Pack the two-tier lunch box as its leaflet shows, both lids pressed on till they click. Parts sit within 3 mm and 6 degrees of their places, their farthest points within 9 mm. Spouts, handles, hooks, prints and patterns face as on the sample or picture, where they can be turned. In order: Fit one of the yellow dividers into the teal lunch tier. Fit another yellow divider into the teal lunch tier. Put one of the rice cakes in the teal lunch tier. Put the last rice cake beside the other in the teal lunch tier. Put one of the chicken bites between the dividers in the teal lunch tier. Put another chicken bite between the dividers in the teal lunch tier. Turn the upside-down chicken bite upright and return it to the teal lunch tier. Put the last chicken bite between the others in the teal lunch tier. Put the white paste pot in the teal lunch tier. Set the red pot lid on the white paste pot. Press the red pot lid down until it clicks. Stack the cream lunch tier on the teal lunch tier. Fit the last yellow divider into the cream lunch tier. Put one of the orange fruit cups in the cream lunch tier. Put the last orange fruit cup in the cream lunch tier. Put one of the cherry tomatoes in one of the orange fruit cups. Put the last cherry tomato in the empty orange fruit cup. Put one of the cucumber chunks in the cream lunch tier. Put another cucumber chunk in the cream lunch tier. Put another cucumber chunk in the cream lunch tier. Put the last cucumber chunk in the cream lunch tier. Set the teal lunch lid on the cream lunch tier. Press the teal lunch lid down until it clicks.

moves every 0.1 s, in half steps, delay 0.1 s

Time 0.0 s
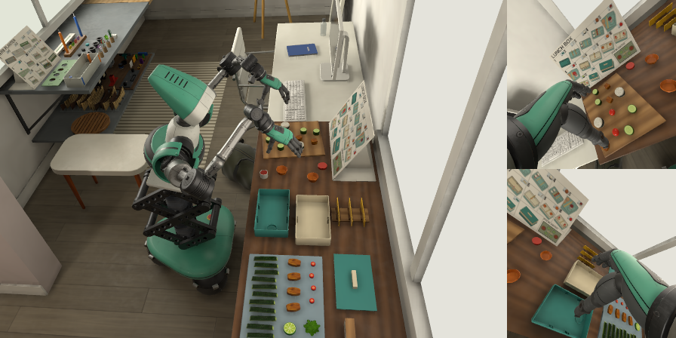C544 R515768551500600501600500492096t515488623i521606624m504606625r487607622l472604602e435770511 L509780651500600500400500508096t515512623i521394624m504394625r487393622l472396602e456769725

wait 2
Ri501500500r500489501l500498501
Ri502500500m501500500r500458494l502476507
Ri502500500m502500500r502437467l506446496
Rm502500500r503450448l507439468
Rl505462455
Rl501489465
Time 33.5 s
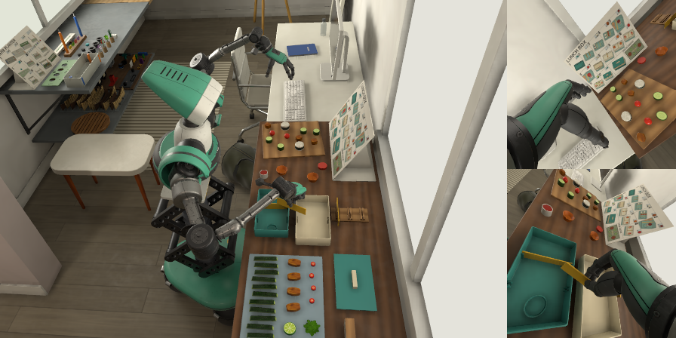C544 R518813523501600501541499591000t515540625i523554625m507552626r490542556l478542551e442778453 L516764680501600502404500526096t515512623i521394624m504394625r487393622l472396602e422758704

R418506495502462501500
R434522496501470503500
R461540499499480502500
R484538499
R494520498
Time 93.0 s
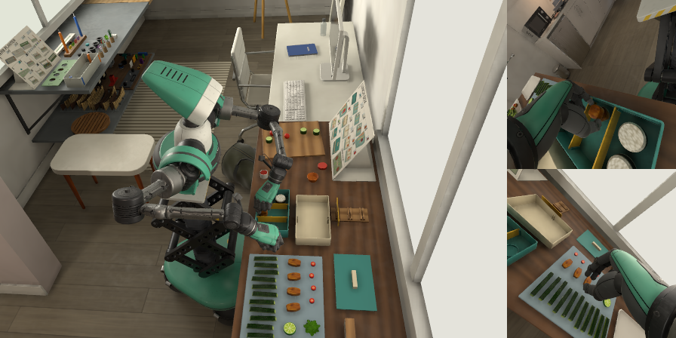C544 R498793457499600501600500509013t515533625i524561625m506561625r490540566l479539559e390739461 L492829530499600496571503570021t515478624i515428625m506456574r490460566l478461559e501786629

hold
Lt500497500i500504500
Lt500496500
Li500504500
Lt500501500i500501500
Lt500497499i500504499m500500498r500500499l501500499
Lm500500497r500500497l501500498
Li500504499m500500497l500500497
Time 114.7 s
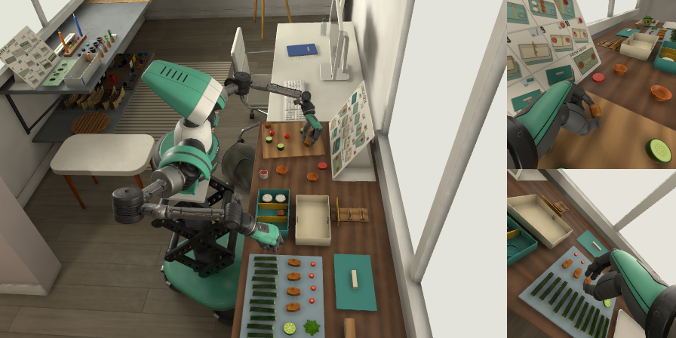C544 R498793457499600501600500509013t515533625i524561625m506561625r490540566l479539559e390739461 L547832636466585460426502568014t515473624i515433625m506456569r490459561l479460555e468778694

L496492495524504473500
L495496497524504473500
L493498496524504473500
L494498494524506473500
L494498494524506473500
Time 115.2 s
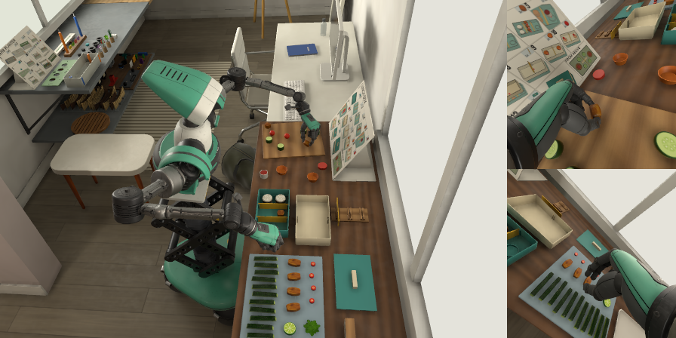C544 R498793457499600501600500509013t515533625i524561625m506561625r490540566l479539559e390739461 L547831635488598482430505571014t515473624i515433625m506456569r490459561l479460555e462775698

L494500494524504473500
L493500496524504473500
L493500496523504472500
L495500497523504472500
L493502496524506473500
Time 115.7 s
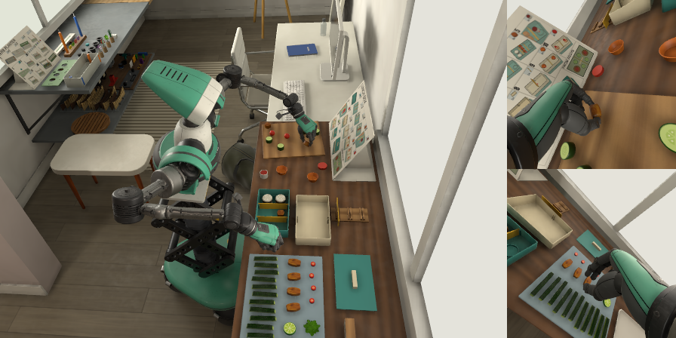C544 R498793457499600501600500509013t515533625i524561625m506561625r490540566l479539559e390739461 L546831635510600501434506575014t515473624i515433625m506456569r490459561l479460555e458773700

L493502496526506474500
L496504495524504473500
L496504495524504473500
L495506497524504473500
L494506498525504471500
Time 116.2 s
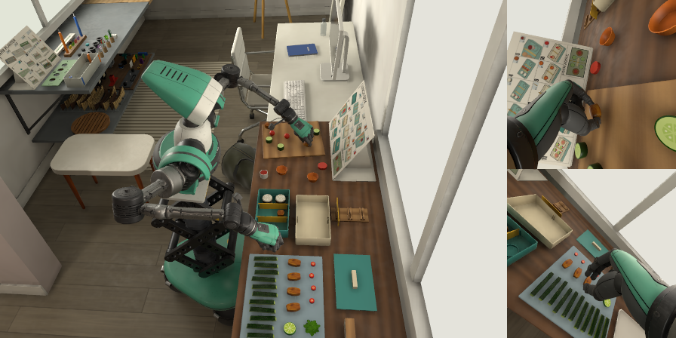C544 R498793457499600501600500509013t515533625i524561625m506561625r490540566l479539559e390739461 L546832634534592521439505579014t515473624i515433625m506456569r490459561l479460555e455773701

L494508498525504471500
L495508497525506471500
L496508495524506473500
L497508498524504473500
L497508498519504477500
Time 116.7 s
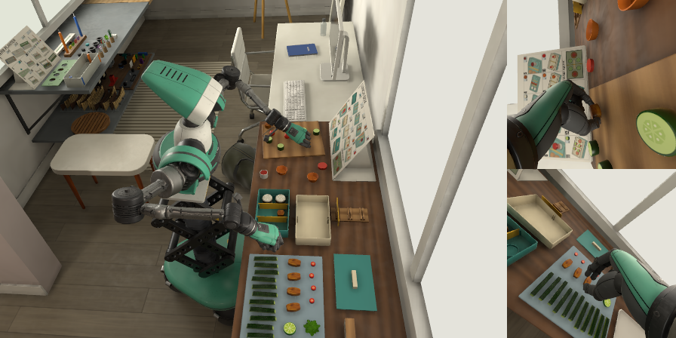C544 R498793457499600501600500509013t515533625i524561625m506561625r490540566l479539559e390739461 L545833634558572539443501582014t515473624i515433625m506456569r490459561l479460555e455775701

L498508499515502484500
hold
hold
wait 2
L500502500
L500504500
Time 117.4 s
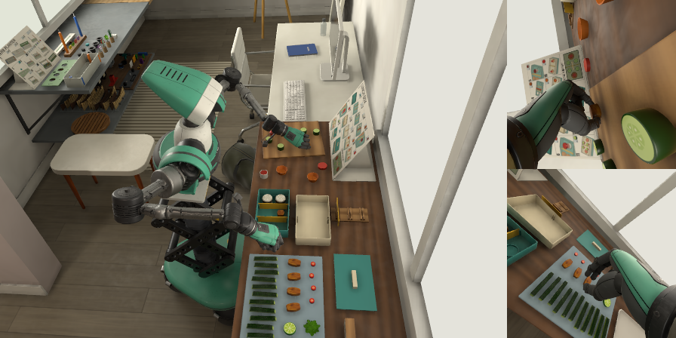C544 R498793457499600501600500509013t515533625i524561625m506561625r490540566l479539559e390739461 L545834634563565543444500583014t515473624i515433625m506456569r490459561l479460555e455777700

hold
L500502500t499497499i500503499
Lt500499500i500501500
Lt500501500i500499500
Lt500501500i500499500
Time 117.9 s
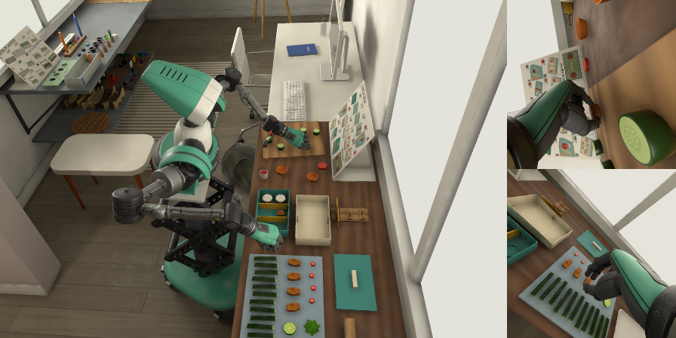C544 R498793457499600501600500509013t515533625i524561625m506561625r490540566l479539559e390739461 L545835634563565543444500583014t515474624i515433625m506456569r490459561l479460555e455777700

Lt500502500i500498500
Lt500503500i500497500
Lt500506500i500494500m500500501r500500501l500500501
Lt500507500i500493500m500500502r500500502l500500502
Lm500500502
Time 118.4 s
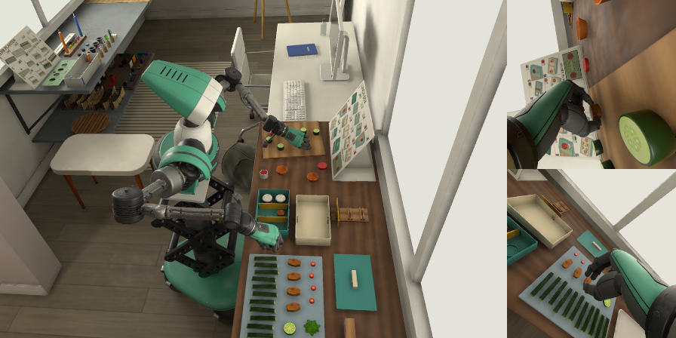C544 R498793457499600501600500509013t515533625i524561625m506561625r490540566l479539559e390739461 L545835634563565543444500583020t515477624i515429626m506456569r490459561l479460555e455777700

Lm500501504r500500502l500500502
Lr500500502
Lm500500503r500500502
L500496500l500501501
L500484500497494505500r500501501
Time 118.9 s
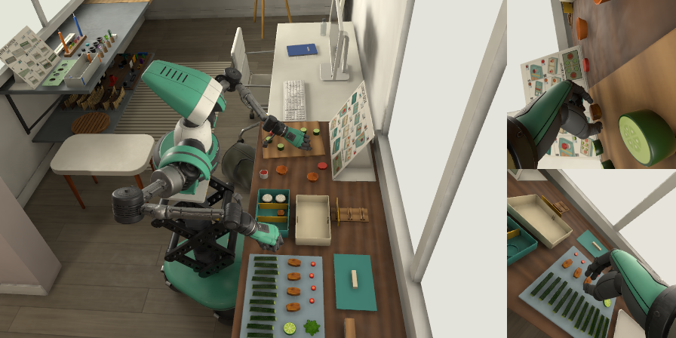C544 R498793457499600501600500509013t515533625i524561625m506561625r490540566l479539559e390739461 L545835634563565543444500583028t515483624i515424626m506456574r490459565l478460558e455777700

L502472501493490512500r500501501
L503476499490488515500l501500501
L503488499490488515500e515488495
L503494499490488515500e515492495
L502494501491486514500
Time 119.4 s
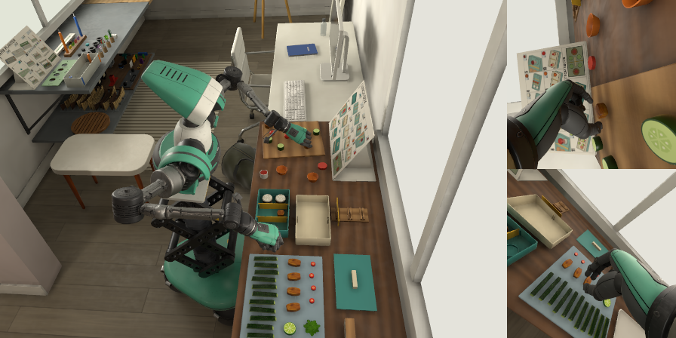C544 R498793457499600501600500509013t515533625i524561625m506561625r490540566l479539559e390739461 L546831634552574543437499577028t515483624i515424626m506456574r490460566l479461560e457775700

L500496500491486514500
L502494501490488512500
L504494500490488512500
L503494499490488512500
L502496501490488512500
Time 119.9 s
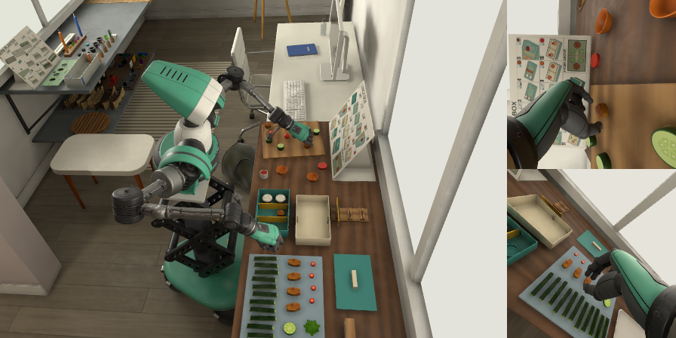C544 R498793457499600501600500509013t515533625i524561625m506561625r490540566l479539559e390739461 L546830634536584541428497569028t515483624i515424626m506456574r490460566l479461560e461775699

L502496501490488512500
L502496501488488511500
L503496502488488511500
L503496502488488511500
L502494501488488511500
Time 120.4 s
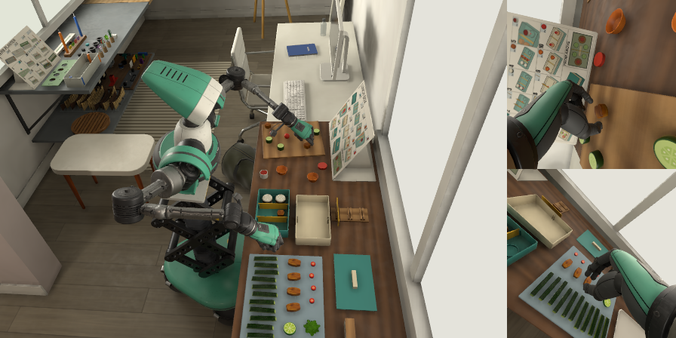C544 R498793457499600501600500509013t515533625i524561625m506561625r490540566l479539559e390739461 L546830634524590536422496562028t515483624i515424626m506456574r490460566l479461560e462775698

L502494501488486511500
L502496501488486511500
L503496502486488510500
L503496502486488510500
L502496504487488509500
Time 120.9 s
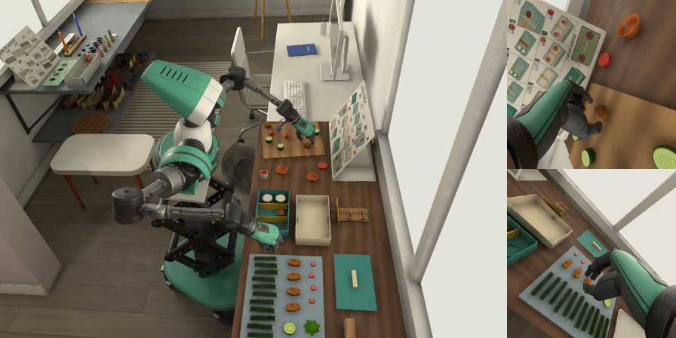C544 R498793457499600501600500509013t515533625i524561625m506561625r490540566l479539559e390739461 L546829634511596527415495553028t515483624i515424626m506456574r490460566l479461560e463774697

L501496503487488509500
L501496503486488510500
L501496503486488510500
L503496502486488508500
L503496502486488508500
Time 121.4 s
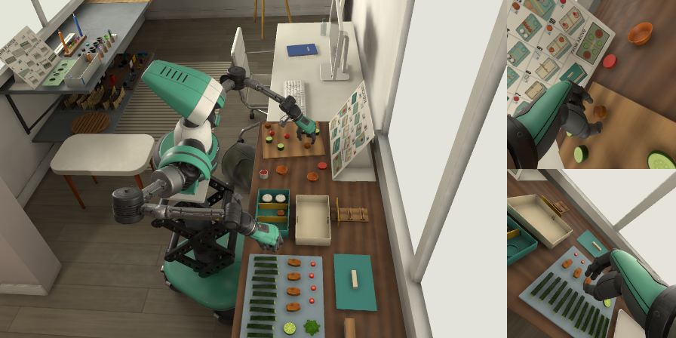C544 R498793457499600501600500509013t515533625i524561625m506561625r490540566l479539559e390739461 L546828635500599515410493543028t515483624i515424626m506456574r490460566l479461560e463774697

L501498503486488508500
L501498503486488508500
L501498503486486508500
L501496503486486508500
L501496503486488508500
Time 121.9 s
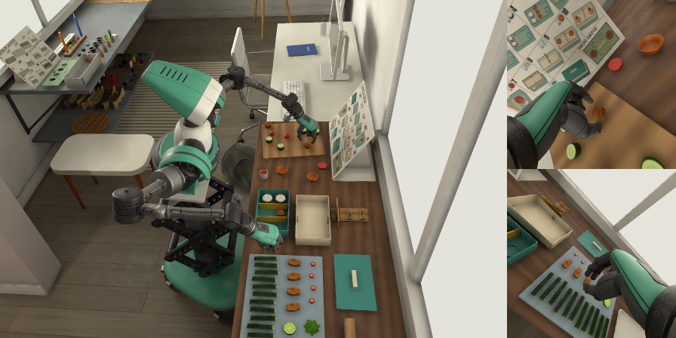C544 R498793457499600501600500509013t515533625i524561625m506561625r490540566l479539559e390739461 L546827635492600501406492534028t515483624i515424626m506456574r490460566l479461560e462774698

L502496504486488508500
L502498504484488506500
L501498503484488506500
L500496504480484506500
L501496506477482507500
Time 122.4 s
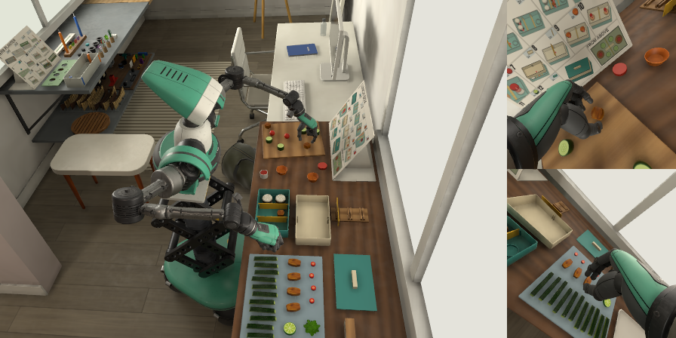C544 R498793457499600501600500509013t515533625i524561625m506561625r490540566l479539559e390739461 L546827635486598488404490525028t515483624i515424626m506456574r490460566l479461560e461774699

L501498503484486506500
hold
L500498500
hold
L500502500
L503518502500498500500
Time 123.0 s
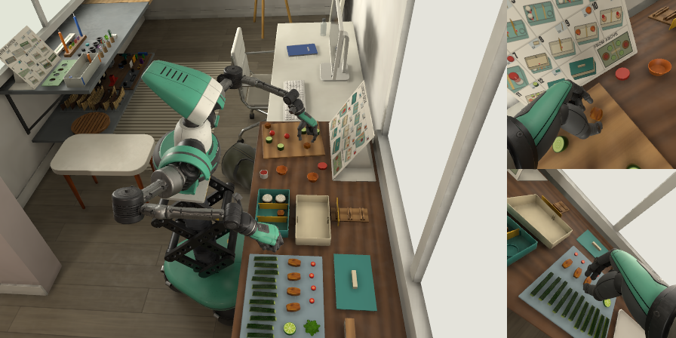C544 R498793457499600501600500509013t515533625i524561625m506561625r490540566l479539559e390739461 L546826635485596477402489519028t515483624i515424626m506456574r490460566l479461560e459773699

L507532504
L505534503502498501500
L502528501
L500516500
hold
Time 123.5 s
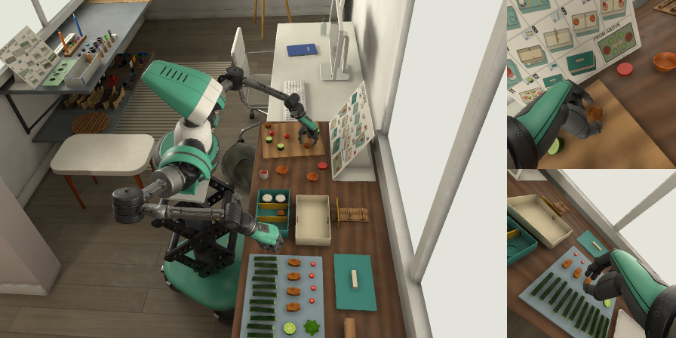C544 R498793457499600501600500509013t515533625i524561625m506561625r490540566l479539559e390739461 L547833636484596478402488517028t515483624i515424626m506456574r490460566l479461560e460775699

hold
Lt500497500i500503500
Lt500495500i500506500
hold
Lt500496500i500506500
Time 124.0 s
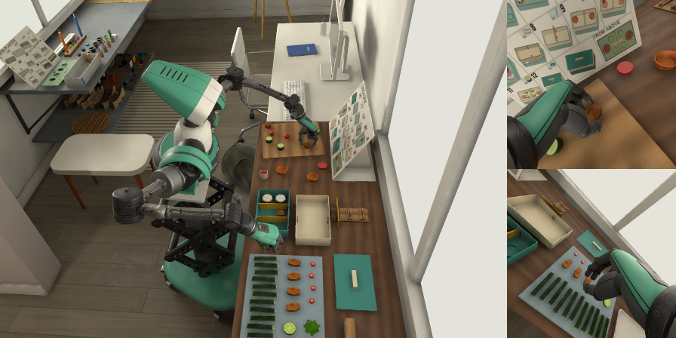C544 R498793457499600501600500509013t515533625i524561625m506561625r490540566l479539559e390739461 L547834636484596478402488517023t515479624i515427626m506456574r490460566l479461560e460775699

Lt500497500i500506500
Lt500497500i500506500
Lt500501500i500502500
Lt500496499i500505498m500500499r500500499l500500499
Lm500500497r500500497l500500497
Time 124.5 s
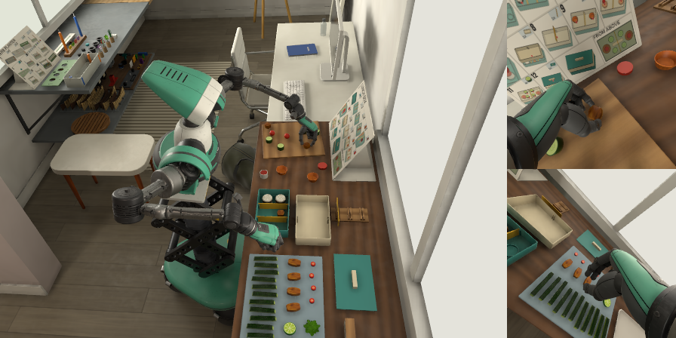C544 R498793457499600501600500509013t515533625i524561625m506561625r490540566l479539559e390739461 L547834636484596478402488517019t515478624i515432626m506456574r490460566l479461560e460775699

Lt500494499i500505499
Lm500500497r500500497l500500497
Lm500500497r500499498
hold
L498496499
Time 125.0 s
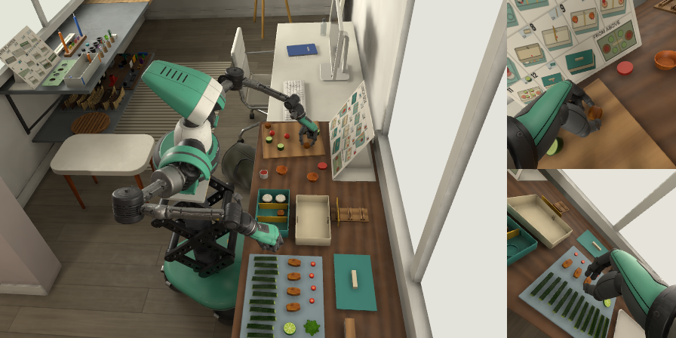C544 R498793457499600501600500509013t515533625i524561625m506561625r490540566l479539559e390739461 L547834636484596478402488517017t515477624i515433625m506456570r490460562l478460556e460775699

L498470496
L495442490500502500500
L484428466500508500500e504480500
L470434439500512500500
L459456415499516502500
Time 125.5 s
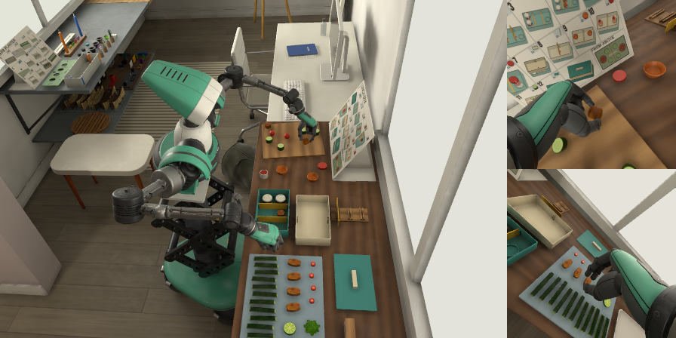C544 R498793457499600501600500509013t515533625i524561625m506561625r490540566l479539559e390739461 L544821629484596479403488522017t515477624i515433626m507456569r490459561l478461556e461772699

L452480404499520502500
L450492400500520500500
L448496399500520500500
L448496399500520500500
L448496399499520502500
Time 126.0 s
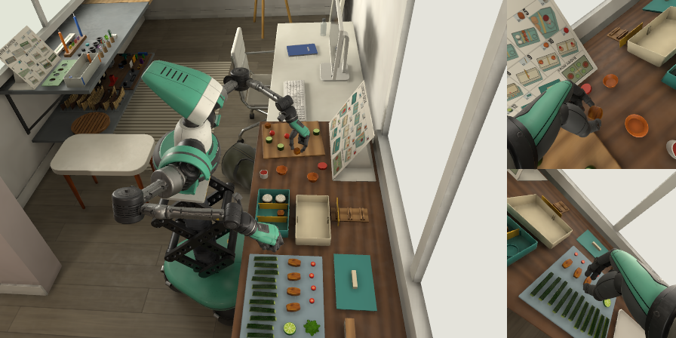C544 R498793457499600501600500509013t515533625i524561625m506561625r490540566l479539559e390739461 L532818606480596482408488537017t515477624i515433626m507456569r490459561l478461556e468774695

L451496398499520502500e556506457
L451496398500520500500
L448498399500522500500
L448498399500520500500
L450498400500520500500
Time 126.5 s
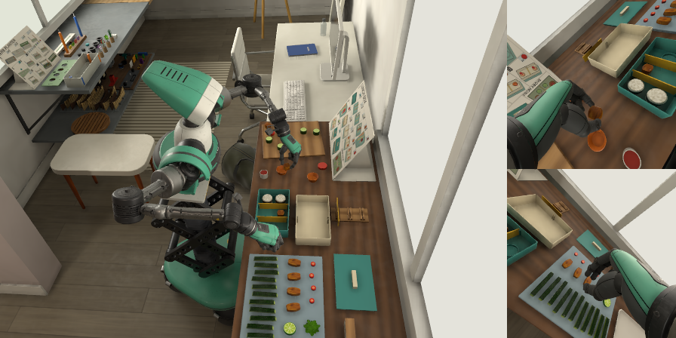C544 R498793457499600501600500509013t515533625i524561625m506561625r490540566l479539559e390739461 L517817576476596486417488554017t515477624i515433626m507456569r490459561l478461556e486778679

L450496400500520500500
L450496400500520500500e551502416
L449496397500520500500e547498411
L449496397500520500500
L448496399499520502500
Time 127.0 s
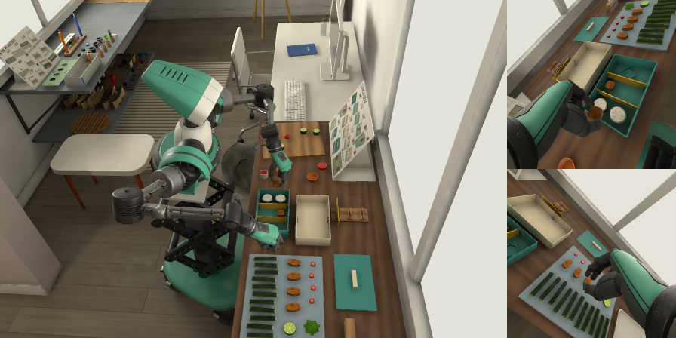C544 R498793457499600501600500509013t515533625i524561625m506561625r490540566l479539559e390739461 L505816553474596491427487567017t515477624i515433626m507456569r490459561l478461556e497779662

L450498402497520501500
L454504407498518499500
L466522434498512499500
L480538464500506500500
L493530489e499508490
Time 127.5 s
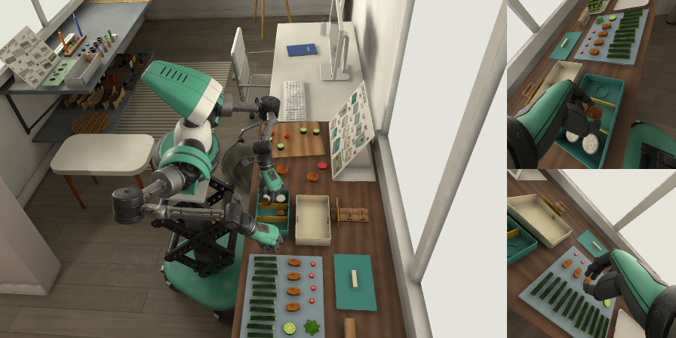C544 R498793457499600501600500509013t515533625i524561625m506561625r490540566l479539559e390739461 L494819531473596495438487577017t515477624i515433626m507456569r490459561l478461556e502780638

L498512499
L502500501498500499500
hold
L500502500
L500520504500498500500
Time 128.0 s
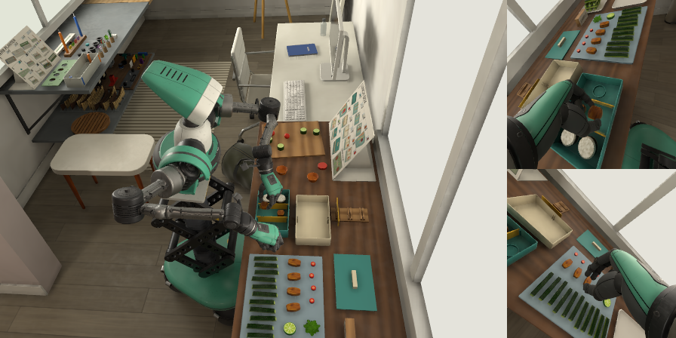C544 R498793457499600501600500509013t515533625i524561625m506561625r490540566l479539559e390739461 L494822530473596494438487578017t515477624i515433626m507456569r490459561l478461556e502782637

L497542508500496500500
L497552505500496500500
L498550503
L500530500
L500512500
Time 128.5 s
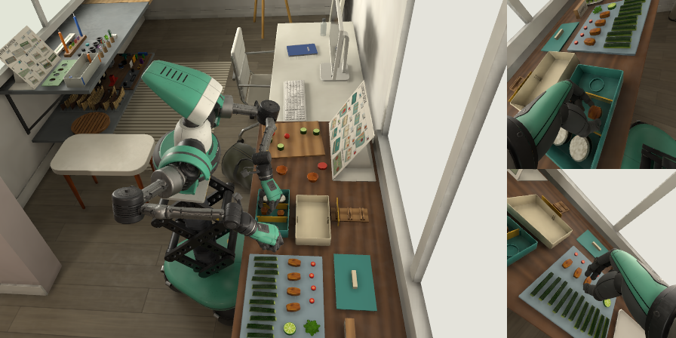C544 R498793457499600501600500509013t515533625i524561625m506561625r490540566l479539559e390739461 L493833531473596494437487576017t515477624i515433626m507456569r490459561l478461556e501786638

hold
hold
L499502502
L499506502500498500500
L499508502
L500506500
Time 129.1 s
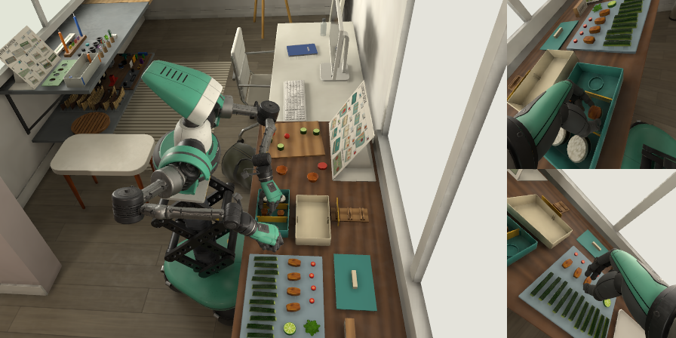C544 R498793457499600501600500509013t515533625i524561625m506561625r490540566l479539559e390739461 L493834531473596494436487576017t515477624i515433626m507456569r490459561l478461556e501788638

hold
hold
hold
Lt500498500i500502500
Lt501500500i500501500
Lt500501500i500499500
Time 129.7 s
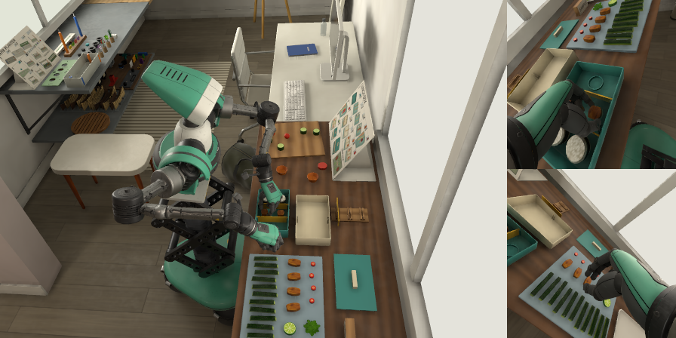C544 R498793457499600501600500509013t515533625i524561625m506561625r490540566l479539559e390739461 L493835531473596494436487576018t515477624i515433626m507456569r490459561l478461556e500788638

Lt500502500i500498500
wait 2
Lt500499500i500498500m500500502r500500501l500500501
Lt500498500r500500502l500500502
Lm500500502
Lm500500502r500500502l500500502
Lm500500502r500500502
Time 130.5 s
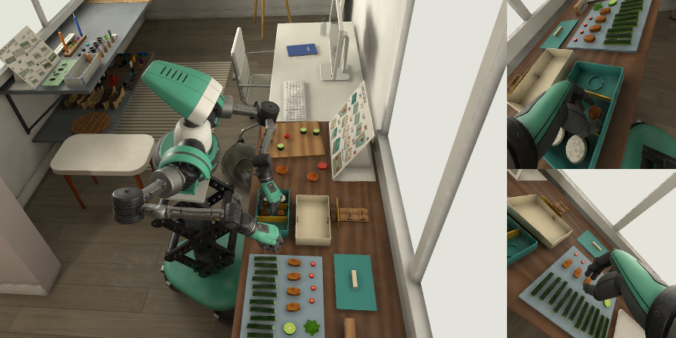C544 R498793457499600501600500509013t515533625i524561625m506561625r490540566l479539559e390739461 L493835531473596494436487576020t515477624i515429626m507456571r490459563l478461557e500788638

Lm500500502
L502494501m500500502r500500502l501500501
L503482502
L506466502
L504452500500498500500e507472500
L503452499500490496500t500495500i500507499
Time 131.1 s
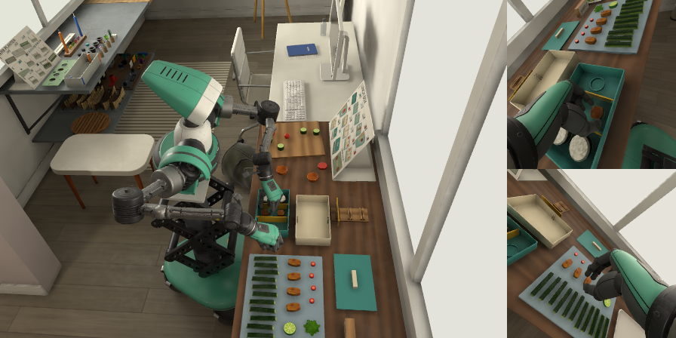C544 R498793457499600501600500509013t515533625i524561625m506561625r490540566l479539559e390739461 L494830531473596494436487576020t515477624i515429626m507456574r490459566l479461559e501785639

L504464500503478492500
L508478498505468489500i500507500
L509490496504464486500t500496500i501505500
L509498496506462487500t500496500i501505500
L508500498506462487500t500496500i501506500
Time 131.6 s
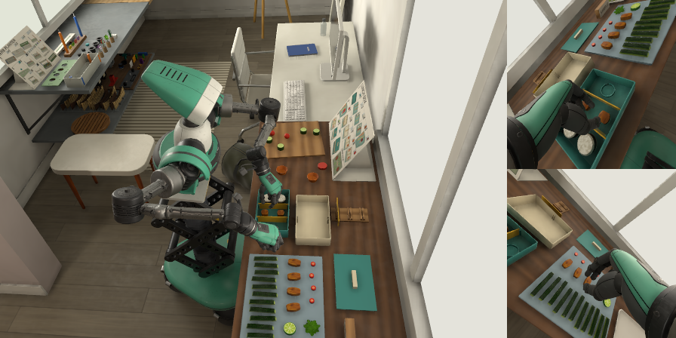C544 R498793457499600501600500509013t515533625i524561625m506561625r490540566l479539559e390739461 L497823531484598491419492558009t515471624i515438625m507456574r490459566l479461559e502781633

L510500499507464488500t500496500
L511500498507464488500t500496500i500505500
L509500496509462489500t500496500i501505500e497486448
L509500496511462490500t500496500i501505500
L509506496511466490500t500496500i501505500
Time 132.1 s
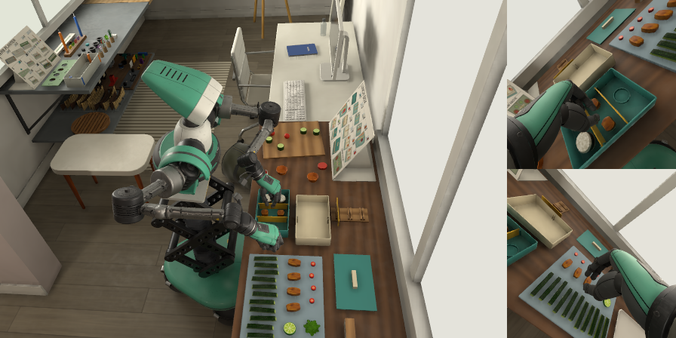C544 R498793457499600501600500509013t515533625i524561625m506561625r490540566l479539559e390739461 L500823530496600494404498527000t515465624i517445626m507456574r490459566l479461559e502778621

L508514495510470492500t500495500
L506516499506480494500t500495500
L503508499t500495500
L502502501501498498500t500496499i500503499r500500499
Lt500495498i500504498m500500498r500500498l500500499
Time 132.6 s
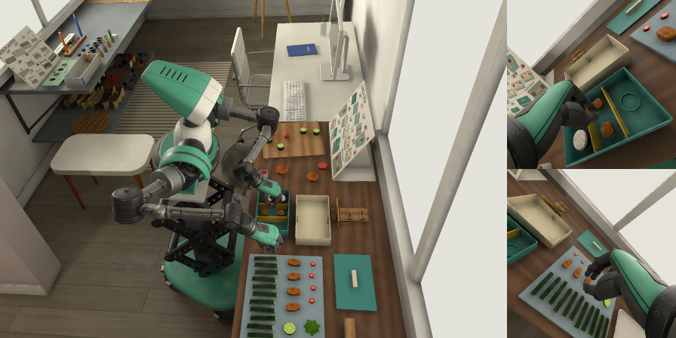C544 R498793457499600501600500509013t515533625i524561625m506561625r490540566l479539559e390739461 L501826530502600499400502509000t515461625i517449626m507456574r490459566l479461559e501779615

Lt500496498m500500497r500500497l500500498
Lt500497499i500501500m500500498
Lt500496499m499500500r499500500l501500500
Lm500500501l500500501
Lt501493498i501503499l500500501
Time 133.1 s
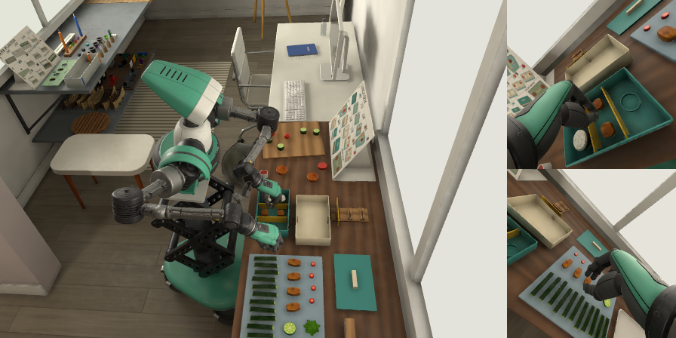C544 R498793457499600501600500509013t515533625i524561625m506561625r490540566l479539559e390739461 L501826530502600500400502509000t515461625i517449625m506456572r490460564l479461558e501779614

Lm500500498r500500498l500500499
L500514500501500503500m500500497l500500498
L500532500t500496499i500501500m500500498
L500540500t500497499m500500501r500499500l501500500
L500536500r500500501l501500501
L500522500t500499499i500499500m500500502
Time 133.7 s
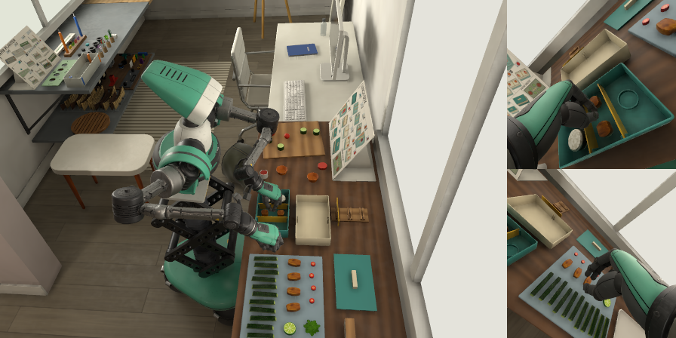C544 R498793457499600501600500509013t515533625i524561625m506561625r490540566l479539559e390739461 L501832530501600500400501509000t515460625i517449626m506456571r490459563l479460557e500782615

Lt500505500i499493501m500500502r500500502l500500502
Lt500509500i498488500m500500503r500500502
Lt500509500r500500502l500500502
hold
hold
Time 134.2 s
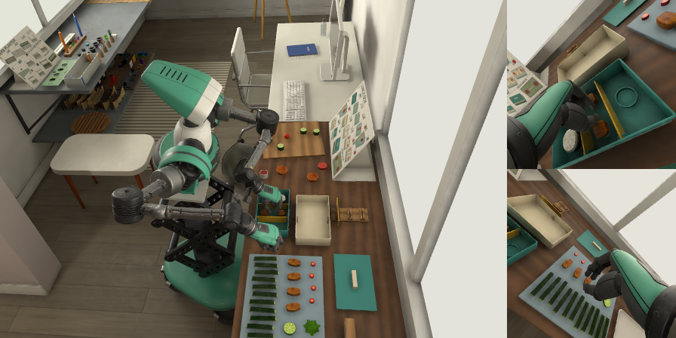C544 R498793457499600501600500509013t515533625i524561625m506561625r490540566l479539559e390739461 L501834530501600500400501509005t515468624i516439626m506456574r490460565l479461559e500783615

hold
hold
hold
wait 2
L502500501502500501500
L504500500
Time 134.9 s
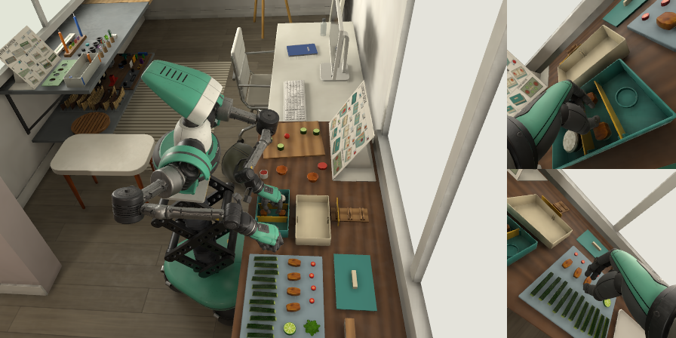C544 R498793457499600501600500509013t515533625i524561625m506561625r490540566l479539559e390739461 L502834530500600500400500509009t515470624i515437626m506456574r490460566l479461560e500783615

hold
L500498500
L494498501
L490500501
L490500501
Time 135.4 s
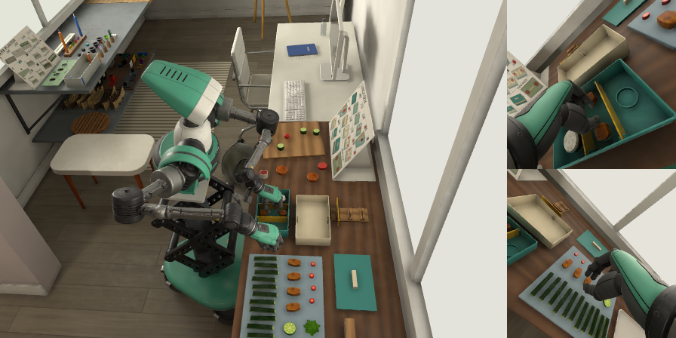C544 R498793457499600501600500509013t515533625i524561625m506561625r490540566l479539559e390739461 L501834530500600501400500509009t515470624i515437626m506456574r490460566l479461560e500783615

L496500500e501494498
hold
hold
hold
L502484501
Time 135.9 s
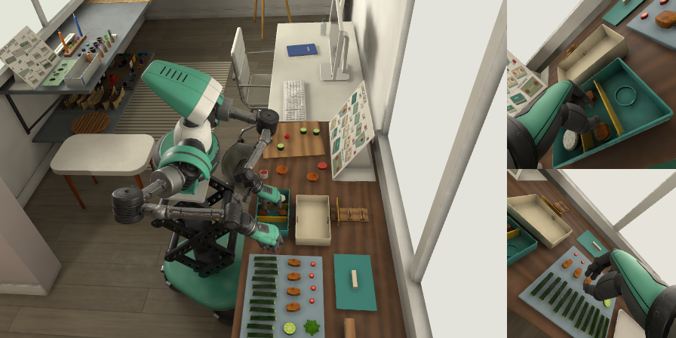C544 R498793457499600501600500509013t515533625i524561625m506561625r490540566l479539559e390739461 L501834530500600501400500509009t515470624i515437626m506456574r490460566l479461560e500782614

L503464502
L508440510500504500500
L513428525500508500500t500502500i500497500
L529444556500518500500t500508500i500491500e519468576
L545472583500530500500t500512500i500487500e517478619
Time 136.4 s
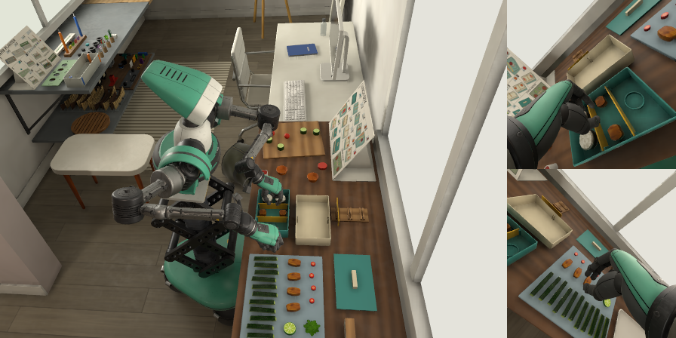C544 R498793457499600501600500509013t515533625i524561625m506561625r490540566l479539559e390739461 L503822533500600501401500513011t515471624i515435626m506456574r490460566l479461560e501778617

L555490601500534500500e506488644
L555496604499536502500e490492647
L555496601499536502500i499499499e474492647
L553496600500536500500e460492638
L546496603500536500500e447492629
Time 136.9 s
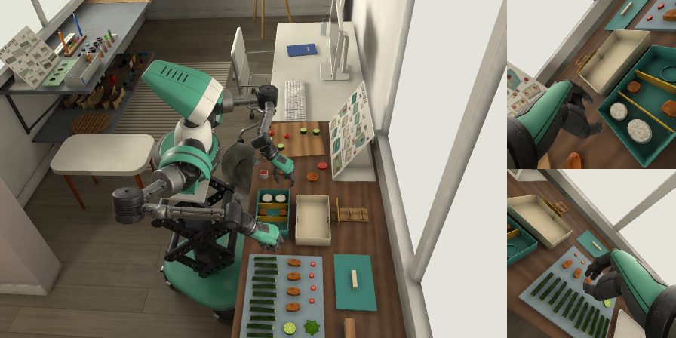C544 R498793457500600501600500509013t515533625i524561625m506561625r490540566l479539559e390739461 L518819561500600500411500546027t515482624i515424625m506456574r490460566l479461560e499774659

L543496605500536500500e435492622
L536496608500536500500e426488614
L528498612502536501500
L518498613502538501500
L509494612499538502500
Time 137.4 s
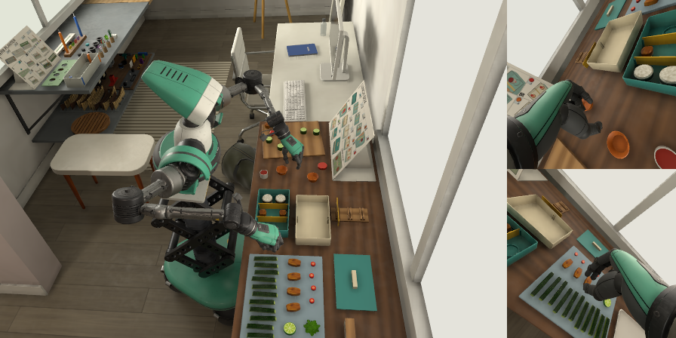C544 R498793457499600501600500509013t515533625i524561625m506561625r490540566l479539559e390739461 L526819587500600501428500570028t515482624i514424625m506456574r490460566l479461560e484772683

L497496614499536502500
L488496613500536500500
L479496612500536500500
L471496609500536500500
L464496610502534501500
